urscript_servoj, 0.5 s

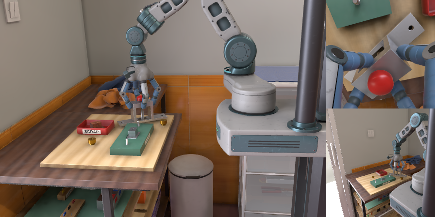R joints 78 -76 23 110 0 47 59, 466 -175 94, 0 1 -100, 48 -88 0, 37, tips 0 -28 155, 45 0 157, 0 29 156, -47 0 157. Torso joints 566. Base. Camera 194 1112 502, 14 -94 -31, -99 -13 -4
servoj([1.3590, -1.3196, 0.4031, 1.9147, -0.0075, 0.8227, 1.0357])
rq_move(196)
set_thumb([0.000, -0.028, 0.155])
set_index([0.045, 0.000, 0.157])
set_middle([0.000, 0.029, 0.156])
set_ring([-0.047, 0.000, 0.157])
set_torso([0.566])
set_base([0.000, 0.000, 0.0000])

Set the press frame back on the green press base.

servoj([1.2535, -1.3879, 0.2245, 1.8877, -0.0036, 1.0298, 0.8460])
rq_move(219)
set_thumb([0.000, -0.007, 0.144])
set_index([0.000, 0.000, 0.136])
set_middle([-0.001, -0.007, 0.133])
set_ring([-0.002, 0.000, 0.136])
set_base([0.000, 0.000, -0.0001])
